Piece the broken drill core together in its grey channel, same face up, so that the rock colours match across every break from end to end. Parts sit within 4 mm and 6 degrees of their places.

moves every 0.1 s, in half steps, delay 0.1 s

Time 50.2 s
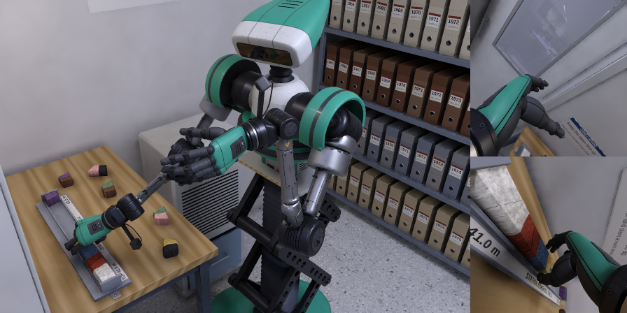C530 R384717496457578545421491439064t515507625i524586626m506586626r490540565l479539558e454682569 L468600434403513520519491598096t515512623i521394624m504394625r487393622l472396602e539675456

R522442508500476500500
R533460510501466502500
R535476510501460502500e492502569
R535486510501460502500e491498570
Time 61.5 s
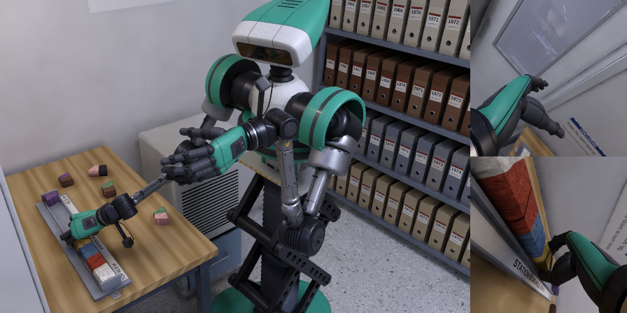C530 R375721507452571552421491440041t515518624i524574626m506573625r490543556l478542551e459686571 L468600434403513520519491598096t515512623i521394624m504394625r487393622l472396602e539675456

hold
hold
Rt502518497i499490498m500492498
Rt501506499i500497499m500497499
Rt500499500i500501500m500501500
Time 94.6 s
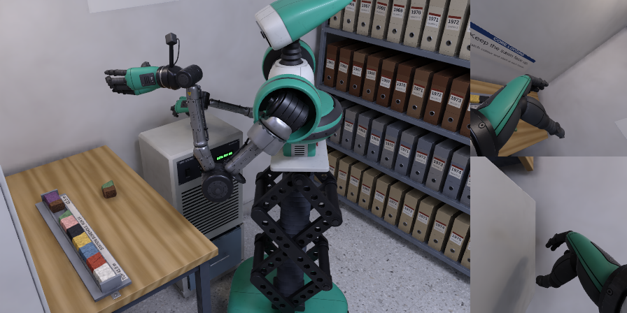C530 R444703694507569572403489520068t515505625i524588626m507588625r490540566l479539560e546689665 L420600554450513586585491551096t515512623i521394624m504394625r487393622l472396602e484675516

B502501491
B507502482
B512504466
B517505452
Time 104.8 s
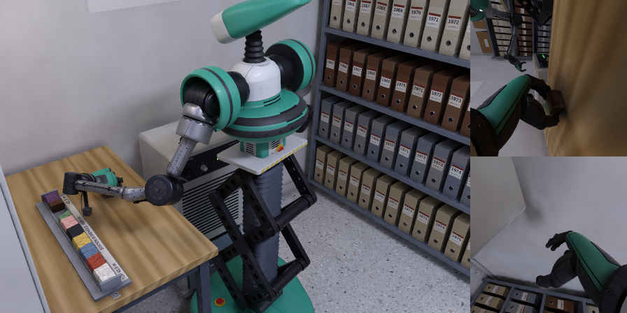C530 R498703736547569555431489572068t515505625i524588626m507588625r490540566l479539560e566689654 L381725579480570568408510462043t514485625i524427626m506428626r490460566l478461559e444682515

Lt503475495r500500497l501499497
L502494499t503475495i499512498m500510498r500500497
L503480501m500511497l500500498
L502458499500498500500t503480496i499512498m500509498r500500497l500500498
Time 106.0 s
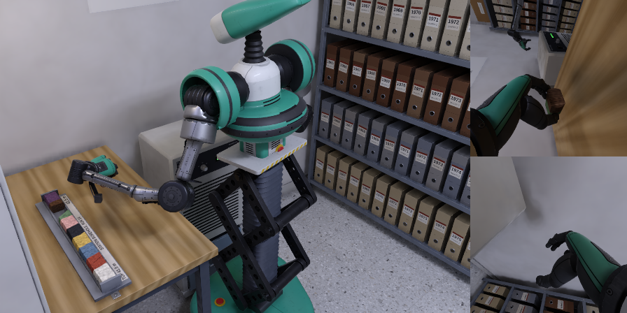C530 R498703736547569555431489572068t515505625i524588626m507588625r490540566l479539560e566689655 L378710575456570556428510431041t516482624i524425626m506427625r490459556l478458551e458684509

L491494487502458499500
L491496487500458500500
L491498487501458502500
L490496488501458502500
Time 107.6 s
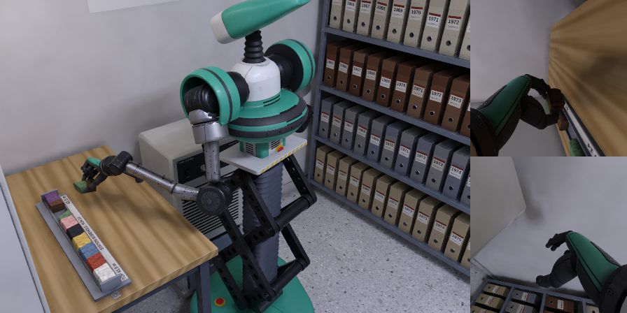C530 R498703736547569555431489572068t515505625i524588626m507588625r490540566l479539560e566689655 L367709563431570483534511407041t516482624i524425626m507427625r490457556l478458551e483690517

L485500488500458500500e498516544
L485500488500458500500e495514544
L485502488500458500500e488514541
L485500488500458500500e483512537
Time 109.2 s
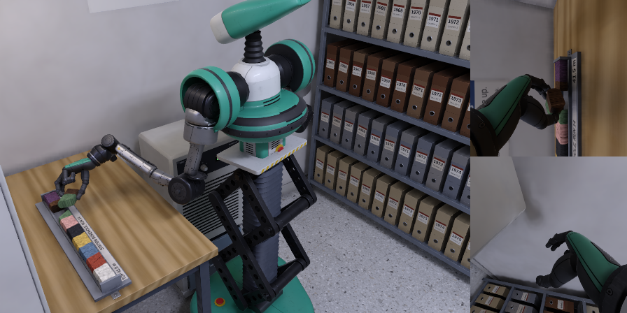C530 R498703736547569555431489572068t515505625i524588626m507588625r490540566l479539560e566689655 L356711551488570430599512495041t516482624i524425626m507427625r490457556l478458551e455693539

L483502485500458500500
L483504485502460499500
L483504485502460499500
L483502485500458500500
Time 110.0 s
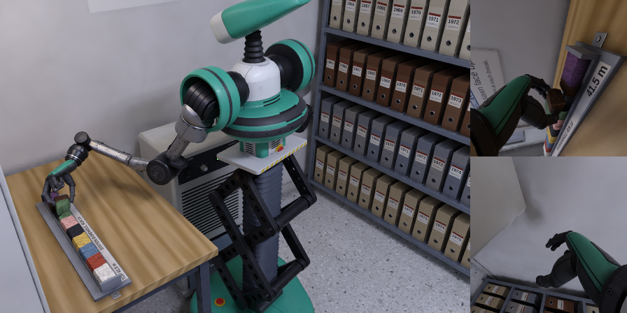C530 R498703736547569555431489572068t515505625i524588626m507588625r490540566l479539560e566689654 L350712545528570434586512549041t515482624i524425626m506427625r490457556l478458551e435683557

L492502491500480500500
L496502493500488500500
L498500497
hold
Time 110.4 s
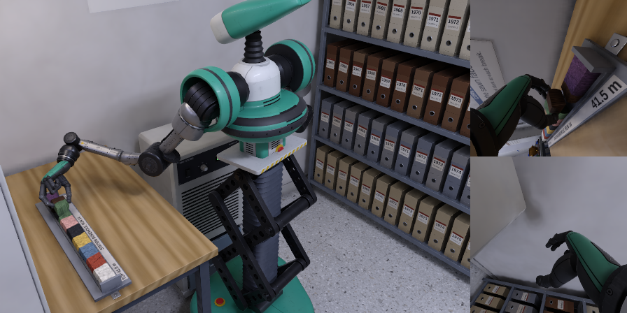C530 R498703736547569555431489572068t515505625i524588626m507588625r490540566l479539560e566689655 L349712544536570438579512560041t515482624i524426626m506427625r490457556l478458551e431680559

hold
L498500501
L494500502501496502500
L494500502
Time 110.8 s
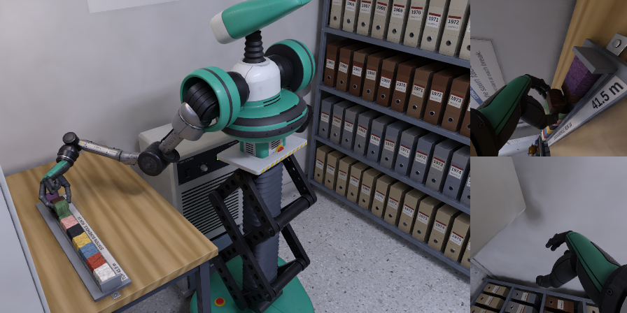C530 R498703736547569555431489572068t515505625i524588626m507588625r490540566l479539560e566689655 L349712544536570438579512560041t514482624i524426626m506427625r490457556l478458551e431679559

hold
L498502501
hold
L500506500
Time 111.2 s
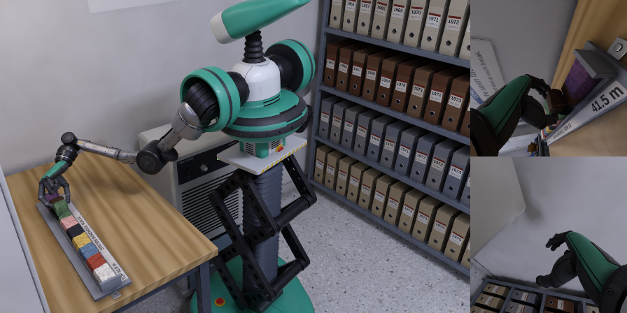C530 R498703736547569555431489572068t515505625i524588626m507588625r490540566l479539560e566689655 L348712544537570439578512561041t514482624i524426626m506427625r490457556l478458551e430678559

L500510500
L500514500t505476495i499512498m499511497
L502514499
L502498499
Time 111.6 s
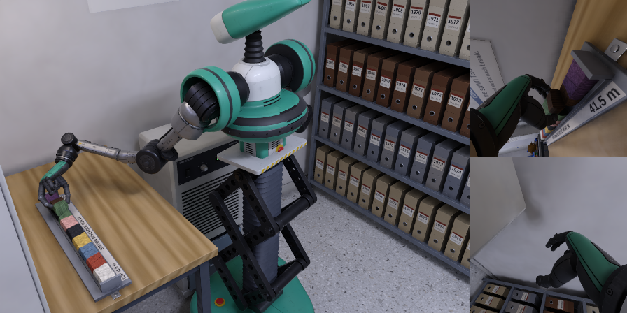C530 R498703736547569555431489572068t515505625i524588626m507588625r490540566l479539560e566689655 L347713544536570439578512561041t513482624i524425626m506427625r490457556l478458551e429678560

hold
L501496497
hold
hold
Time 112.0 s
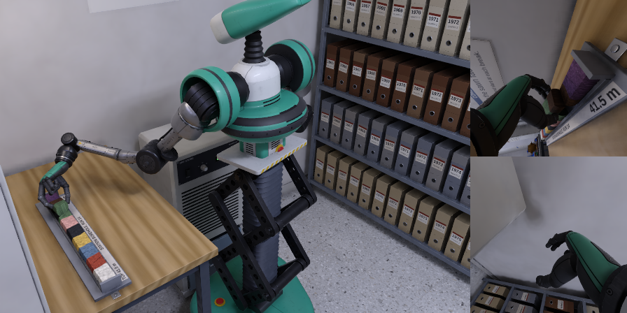C530 R498703736547569555431489572068t515505625i524588626m507588625r490540566l479539560e566689655 L348713544537571439578512561041t515482624i524425626m506427625r490457556l478458551e429678560

hold
L502494499
L502490499
L502486499
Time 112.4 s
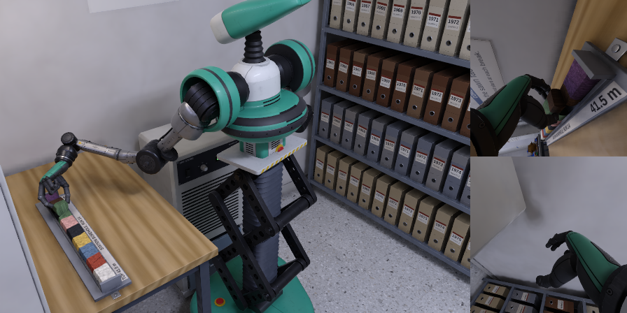C530 R498703736547569555431489572068t515505625i524588626m507588625r490540566l479539560e566689655 L348712544537571439578512561040t516482624i524425626m506428625r490457556l478458551e430679559

L500488500
L500490500i498514497m500509497
hold
hold
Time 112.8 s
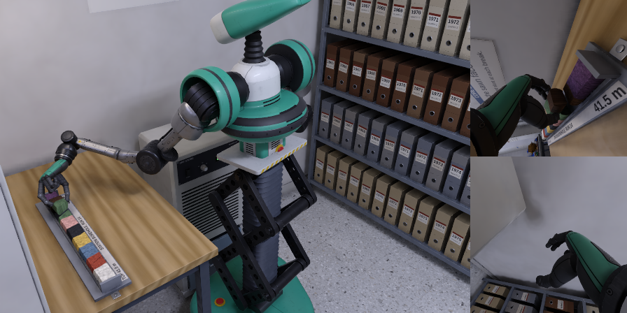C530 R498703736547569555431489572068t515505625i524588626m507588625r490540566l479539560e566689655 L348710544536571439578512561040t517482624i524425626m506428625r490457556l478458551e430679559

hold
L502498499501502502500
L503496498506508506500
L506498498507512507500
L504500500506508506500t500476494
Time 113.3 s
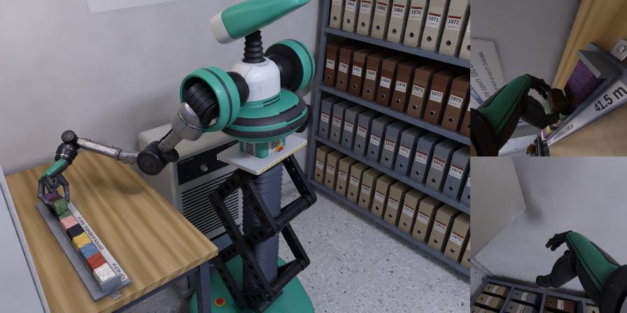C530 R498703736547569555431489572068t515505625i524588626m507588625r490540566l479539560e566689655 L348710544533573440580512559040t517482624i524425626m506428625r490457556l478458551e433681558

L503504501
L500508500
L500512500
L500512500
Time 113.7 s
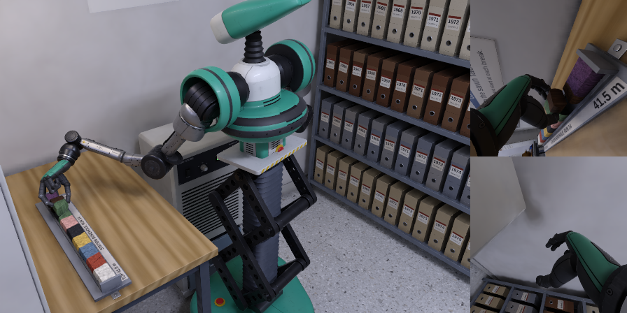C530 R498703736547569555431489572068t515505625i524588626m507588625r490540566l479539560e566689655 L348712544531574441581512557040t516482624i524425626m506428625r490457556l478458551e434682557

L502512499
L501514497
L501496497
Lt505477495
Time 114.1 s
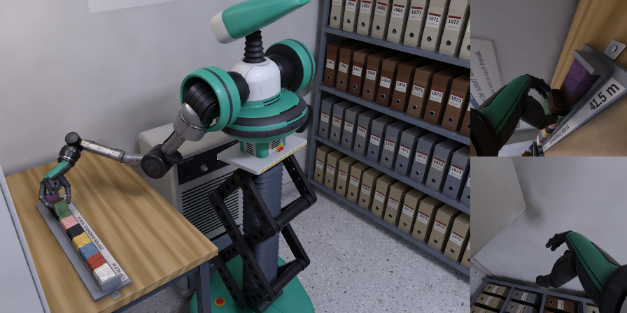C530 R498703736547569555431489572068t515505625i524588626m507588625r490540566l479539560e566689655 L348713544530574440581513557040t513481624i524425626m506427625r490457556l478458551e433682558

hold
L502500499
hold
hold
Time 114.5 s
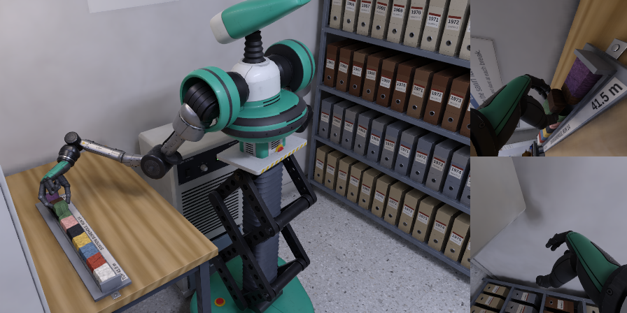C530 R498703736547569555431489572068t515505625i524588626m507588625r490540566l479539560e566689655 L348712544531574441581512557040t515482624i524425626m506427625r490457556l478458551e434682558

L502496499
L502490499
L500488500
L500488500
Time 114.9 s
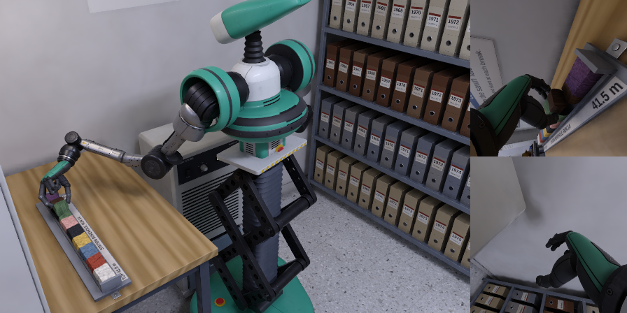C530 R498703736547569555431489572068t515505625i524588626m507588625r490540566l479539560e566689655 L348712544531574441581512557040t516482624i524425626m506428625r490457556l478458551e434682557

L500490500
hold
hold
hold
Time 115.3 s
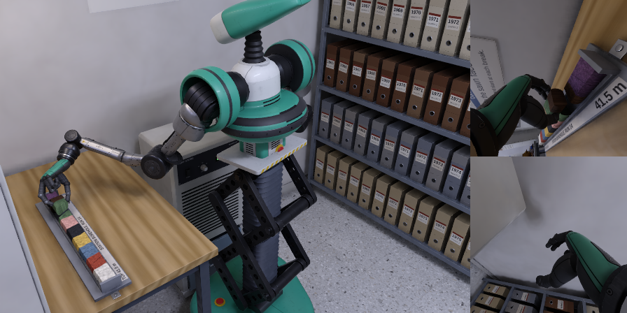C530 R498703736547569555431489572068t515505625i524588626m507588625r490540566l479539560e566689655 L348710544531574441581512557040t516482624i524425626m506428625r490457556l478458551e434682557

L500498500499500503500
L501498502501498509500
L501500502502498511500
L501502502
L500504500
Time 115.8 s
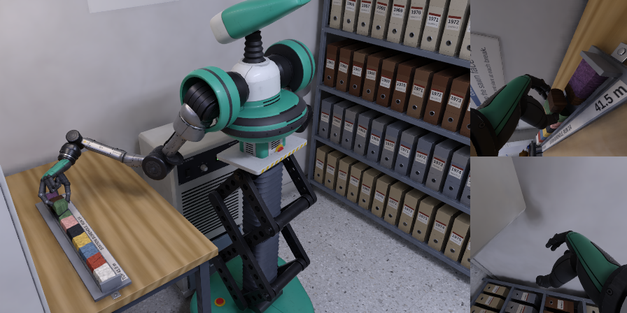C530 R498703736547569555431489572068t515505625i524588626m507588625r490540566l479539560e566689655 L348711544527577442580516558040t516482624i524425626m506428625r490457556l478458551e435683557

L500508500
L500510500
L501512502
L501512502501500502500
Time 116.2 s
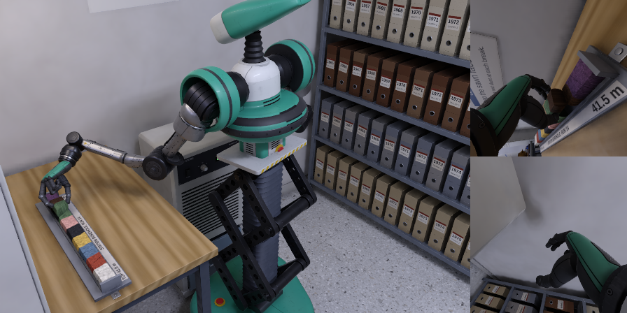C530 R498703736547569555431489572068t515505625i524588626m507588625r490540566l479539560e566689655 L348713544527577442580516558040t516482624i524425626m506428625r490457556l478458551e435683557

L503512501
L502510499
L500510500t501477495m500509498
L500510500
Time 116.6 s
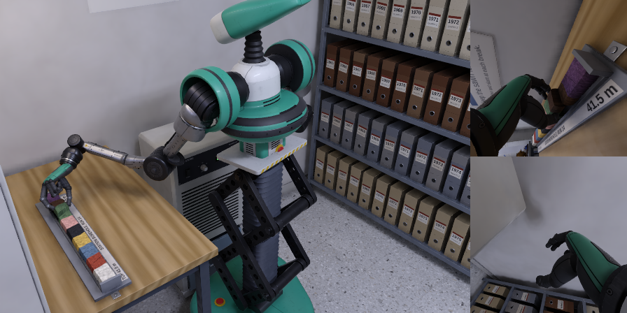C530 R498703736547569555431489572068t515505625i524588626m507588625r490540566l479539560e566689655 L348715544527577442580516558040t516482624i524425626m506428625r490457556l478458551e436683557

L500510500
L500510500
L501510502
L501510502
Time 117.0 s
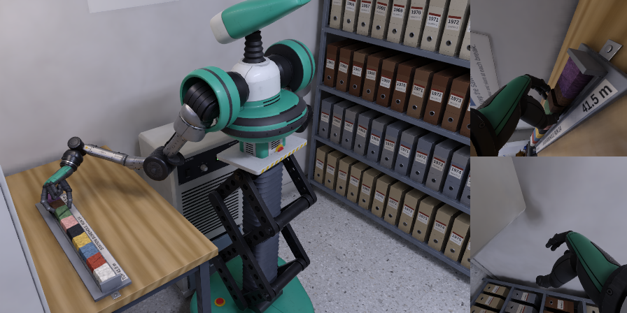C530 R498703736547569555431489572068t515505625i524588626m507588625r490540566l479539560e566689655 L348718544527577442580516558040t516482624i524425626m506428625r490457556l478458551e436683557

L501512502
L500508500
L500504500
hold
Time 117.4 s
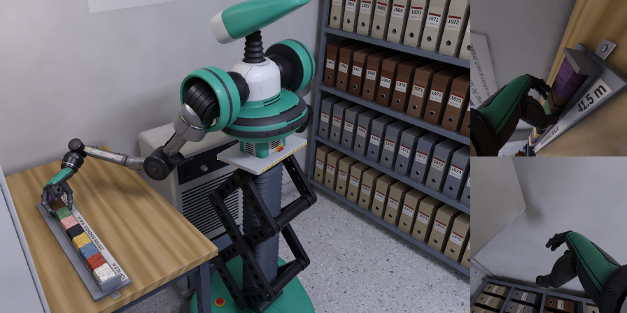C530 R498703736547569555431489572068t515505625i524588626m507588625r490540566l479539560e566689655 L348719544526577442580517558040t515482624i524425626m506428625r490457556l478458551e436683557

hold
L500500500
hold
L500500500
hold
L500498500
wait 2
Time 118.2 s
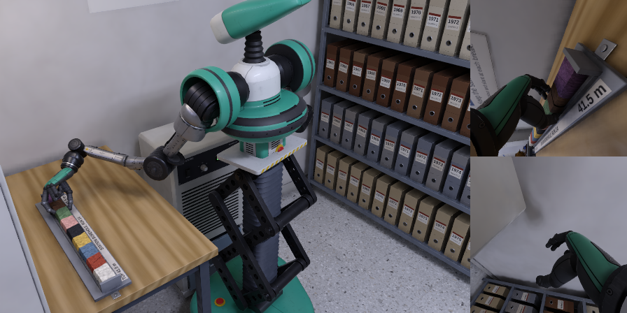C530 R498703736547569555431489572068t515505625i524588626m507588625r490540566l479539560e566689655 L348719544527577442580516558040t515482624i524425626m506428625r490457556l478458551e436683557

hold
L500500500t501482497i499510498m500507498
Lt500494499i500504499m500502499
Lt500501500i500499500m500499500
Lt500501500i500499500m500499500
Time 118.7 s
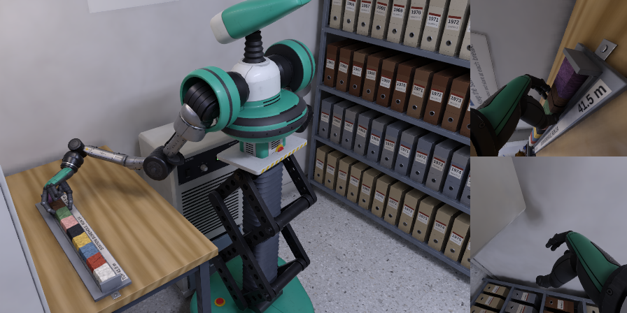C530 R498703736547569555431489572068t515505625i524588626m507588625r490540566l479539560e566689655 L348719544527577442580516558042t515483624i524424626m506427625r490457556l478458551e435683557

Lt500502500i500498500m500498500
Lt500502500i500498500m500498500
Lm500498500
Lm500497500r500501501l500501501
Lt500499500m500498500r500501502l500500503
Lr500502506l500501504
Lt500498500i500501500r500501504l501503504
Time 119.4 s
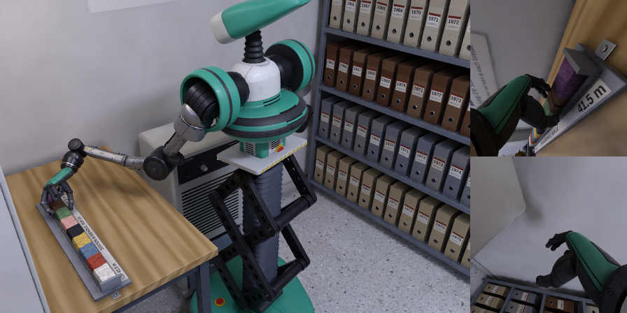C530 R498703736547569555431489572068t515505625i524588626m507588625r490540566l479539560e566689655 L348719544527577442580516558048t515485624i524422626m506423625r490458557l478459553e435683557

Lr501503504l501502505
L502494499t500505500i500495500m500494500r500501505
L502484499t500511500i500489500m500488500
L502466499t500516500i499484500m500484500r500499503l501500502
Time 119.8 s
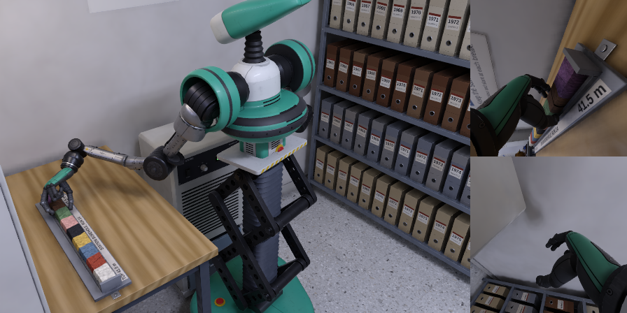C530 R498703736547569555431489572068t515505625i524588626m507588625r490540566l479539560e566689655 L348719544527577442580516558052t515487624i524420626m506419625r490461564l478461558e436683557

L500442500
L506420501
L514404503
L534410509
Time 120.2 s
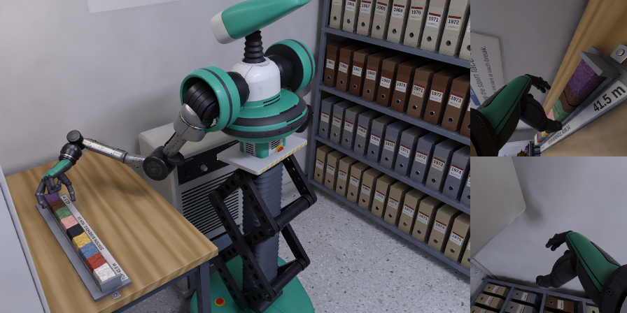C530 R498703736547569555431489572068t515505625i524588626m507588625r490540566l479539560e566689655 L349706544526577442580516558080t515501624i523406626m506406625r490460566l479461560e435683557

L559428514
L577458519499500498500
L580484517
L570502517
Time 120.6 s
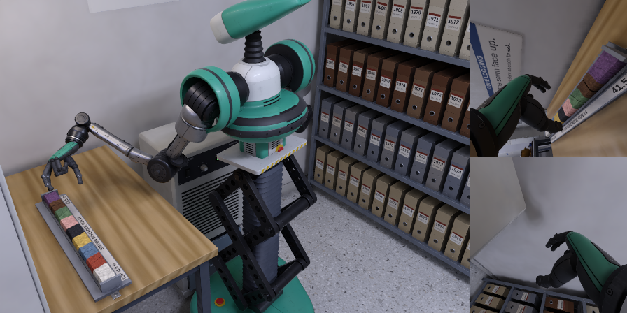C530 R498703736547569555431489572068t515505625i524588626m507588625r490540566l479539560e566689655 L359694547526577442580516558080t515501624i523406626m506406625r490460566l479461560e440686557

L553506511
L532506508
hold
hold
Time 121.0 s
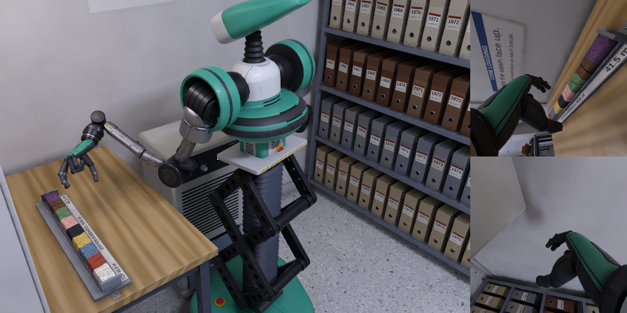C530 R498703736547569555431489572068t515505625i524588626m507588625r490540566l479539560e566689655 L370695549526577442580516558080t515501624i523406626m506406625r490460566l479461560e448690556

hold
hold
hold
hold
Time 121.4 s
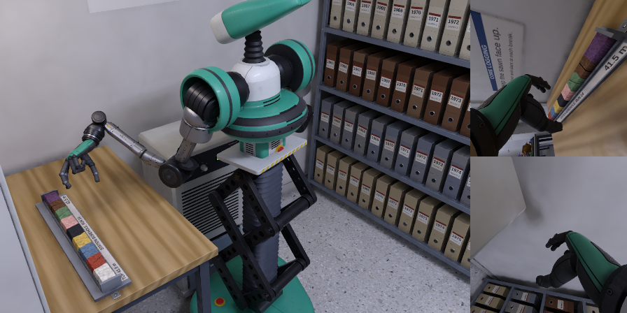C530 R498703736547569555431489572068t515505625i524588626m507588625r490540566l479539560e566689655 L370695549527577442580516558080t515501624i523406626m506406625r490460566l479461560e448690556

hold
hold
hold
hold
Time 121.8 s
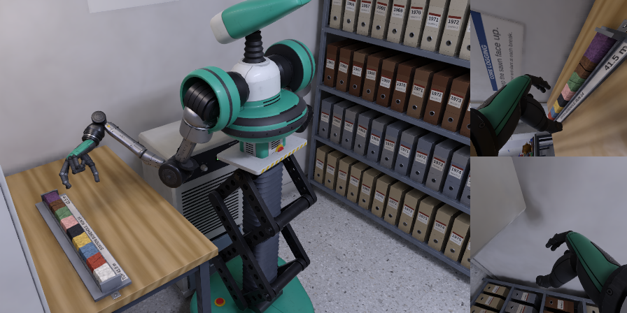C530 R498703736547569555431489572068t515505625i524588626m507588625r490540566l479539560e566689655 L370695549527577442580516558080t515501624i523406626m506406625r490460566l479461560e448690556

hold
hold
hold
hold
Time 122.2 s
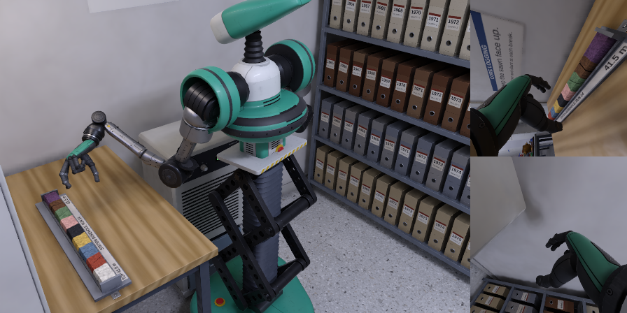C530 R498703736547569555431489572068t515505625i524588626m507588625r490540566l479539560e566689655 L370695549527577442580516558080t515501624i523406626m506406625r490460566l479461560e448690556

done
